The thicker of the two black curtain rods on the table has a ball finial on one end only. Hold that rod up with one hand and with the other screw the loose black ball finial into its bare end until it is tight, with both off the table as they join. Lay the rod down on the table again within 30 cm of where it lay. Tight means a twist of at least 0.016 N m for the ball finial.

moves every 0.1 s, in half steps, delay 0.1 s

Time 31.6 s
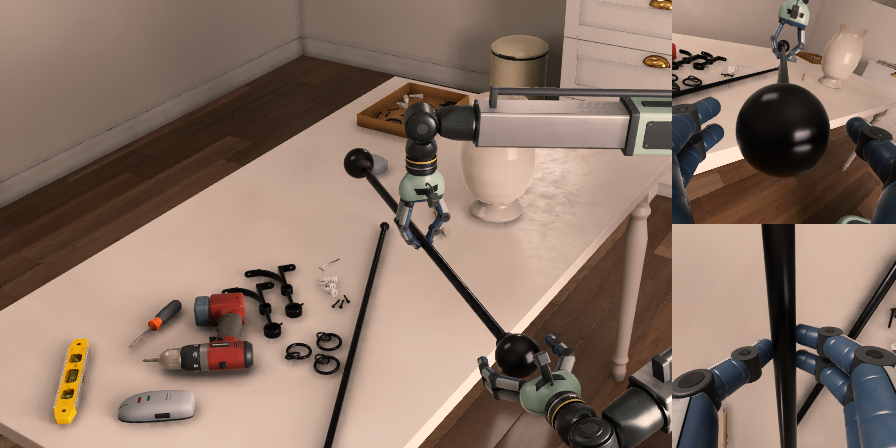C529 R534749671501600497405500470012t500485645i512515646m488514647e558689673 L565743566472509596591469529098t500558645i512443646m488443646e603731521

L502498500541488362500
L502496500541488362500
L502496500539488362500
L502496500539488362500
L502498500539488362500
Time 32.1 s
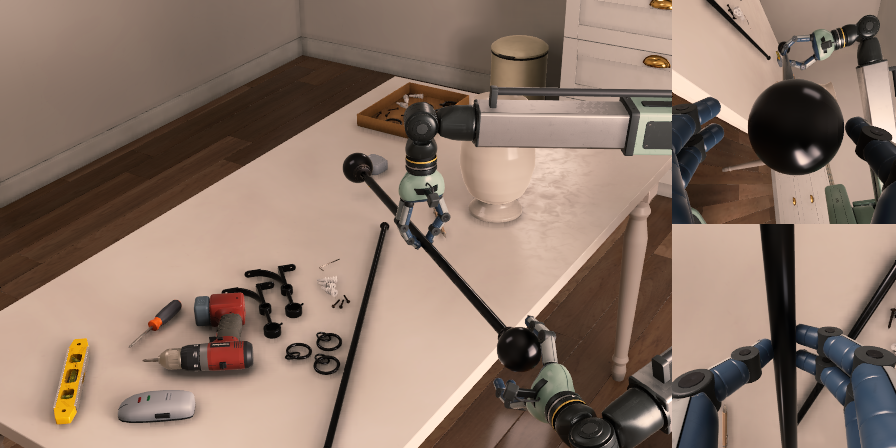C529 R534749671501600497405500470012t500485645i512515646m488514647e558689674 L565743566472509596515402513098t500558645i512443646m488443646e603731521

L502498500539486362500
L502498500539486362500
L502496500539486362500
L502496500539488362500
L502496500539488362500
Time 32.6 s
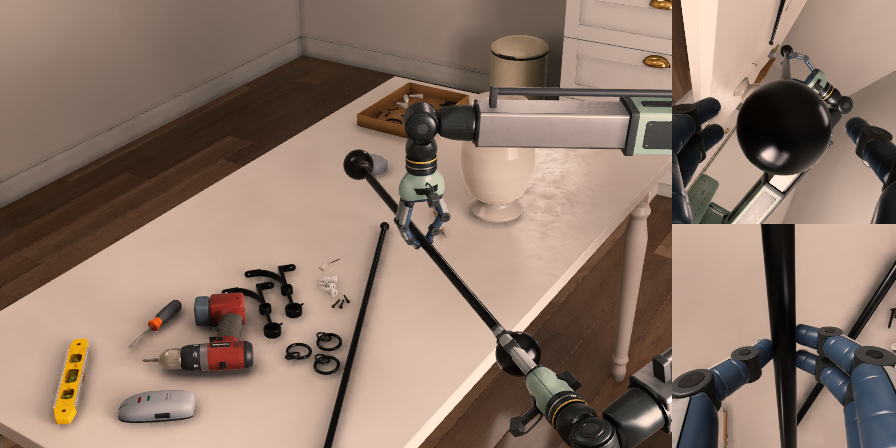C529 R534749671501600497405500470012t500485645i512515646m488514647e558689673 L565743566472509596430430486098t500558645i512443646m488443646e603731521

L502498501539488362500
L502498501539488368500
L502498501529490404500
L500498500517494444500
hold
